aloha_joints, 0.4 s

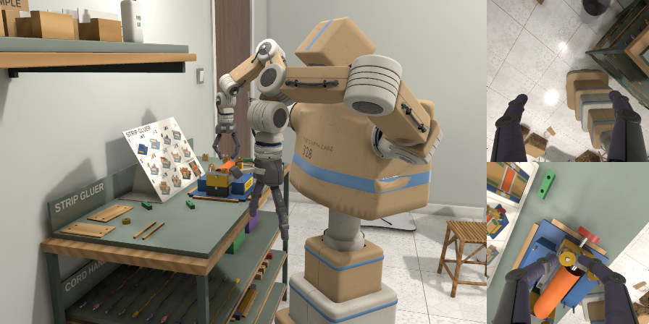R joints 14 139 -58 111 -38 32 -72, 136 -624 943, 0 0 -100, -98 22 0, 32, tips 0 -25 146, 0 24 146. L joints 125 27 -106 101 -84 29 -109, 392 220 995, 0 0 -100, 0 -100 0, 126, tips 0 75 146, 0 -74 147. Torso joints 443. Base. Camera 814 1007 1354, -41 -88 -24, -91 42 -1
[2.186, 0.463, -1.855, 1.757, -1.465, 0.500, -1.894, 1.00, 0.000, 0.075, 0.146, 0.000, -0.074, 0.147, 0.251, 2.424, -1.017, 1.942, -0.655, 0.553, -1.257, 0.25, 0.000, -0.025, 0.146, 0.000, 0.024, 0.146, 0.443, 0.000, 0.000, 0.000]

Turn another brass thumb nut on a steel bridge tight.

[2.186, 0.463, -1.855, 1.757, -1.465, 0.501, -1.894, 1.00, 0.000, 0.075, 0.146, 0.000, -0.074, 0.147, 0.239, 2.431, -1.025, 1.942, -0.632, 0.558, -2.055, 0.20, 0.000, -0.021, 0.146, 0.000, 0.020, 0.146, 0.443, 0.000, 0.000, 0.000]
